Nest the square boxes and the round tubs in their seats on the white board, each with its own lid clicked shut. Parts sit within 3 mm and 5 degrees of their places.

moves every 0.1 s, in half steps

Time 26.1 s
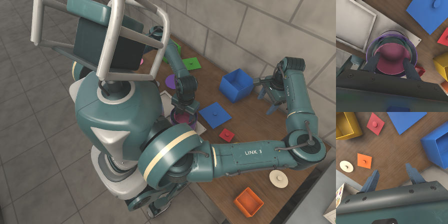C556 R604661371500600500485500599074e584610299 L517679367499600500581501441064e490621437

L500532500
L500516500
L500508500
L500504500
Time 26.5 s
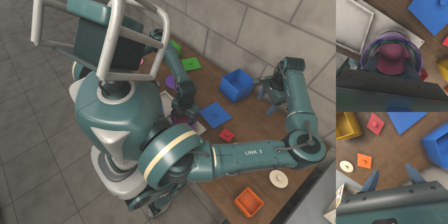C556 R604661371500600500485500599074e584610299 L517684367499600500581501441064e490624437

hold
hold
hold
L500502500
L500504500
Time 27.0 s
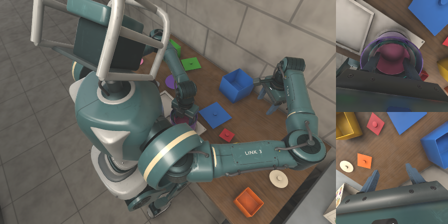C556 R604661371500600500485500599074e584610299 L517684367499600500581501441064e490624437

L500504500
L500502500500500500490
L500500500500500498490
L500498500500500498490
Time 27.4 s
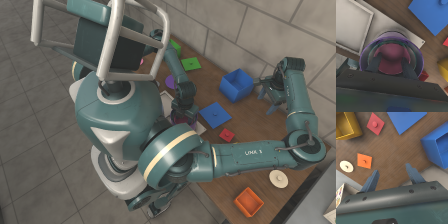C556 R604661371500600500485500599074e584610299 L517685367500600500581500441052e490624437

hold
L500496500
L500484500
L500468500
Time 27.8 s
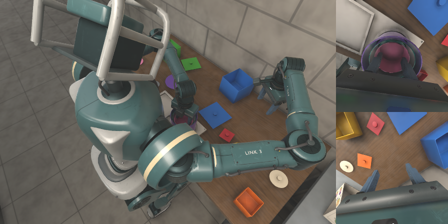C556 R604661371500600500485500599074e584610299 L517682367500600500581500441052e490624437

L500444500
L500426500
L500434500
L498456500
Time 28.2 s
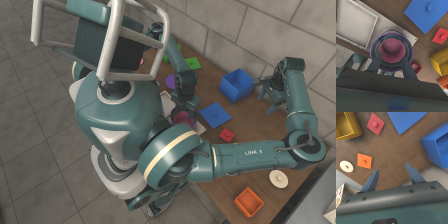C556 R604661371500600500485500599074e584610299 L517669367500600500581500441052e490616437

L500480500
hold
L500500500
hold
B500501501
B500505511
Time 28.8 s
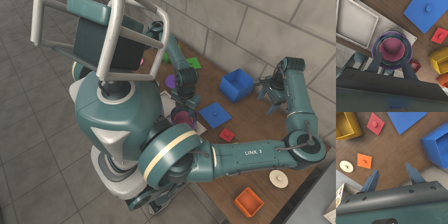C556 R604661371500600500485500599074e584610299 L517668367500600500581500441052e490615437

B499513529
B499520545
B498522549
B499519542
